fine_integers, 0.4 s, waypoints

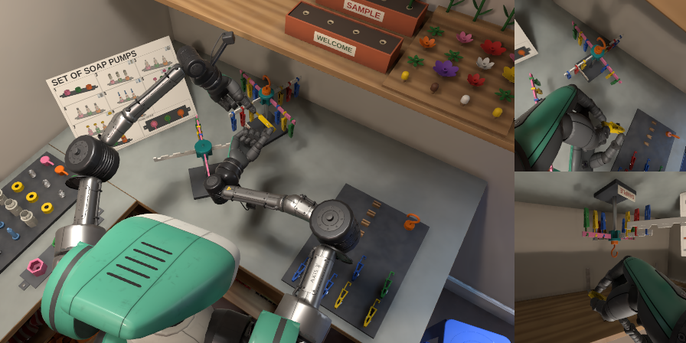R 623 -8 298, 71 -48 51, 70 39 -60, 2, tips 15 34 124, 16 58 126, 7 45 62, -10 43 56, -22 42 51. L 639 49 349, -11 -79 -60, -71 -36 61, 1, tips 15 -34 124, 16 -56 126, 7 -44 65, -10 -41 58, -21 -40 53. Base. Camera -103 -246 1181, 54 20 -82, 35 -94 0
62316,-755,29811,-999,11062,-12430,228,1509,3418,12418,1577,5758,12589,681,4533,6244,-993,4314,5604,-2178,4171,5067,63856,4869,34880,20379,-9208,3133,89,1512,-3409,12415,1633,-5573,12555,672,-4424,6501,-951,-4067,5768,-2129,-4027,5263,0,0,0

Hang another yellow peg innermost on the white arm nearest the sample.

62318,-755,29815,-1000,11062,-12429,968,1516,2809,12426,1485,6546,12590,681,4533,6444,-993,4214,5704,-2179,4071,5167,63853,4869,34879,20376,-9210,3132,0,1621,-4524,12094,1812,-4434,12151,671,-4526,6235,-1050,-4153,5693,-2127,-4114,5082,-5,-12,1
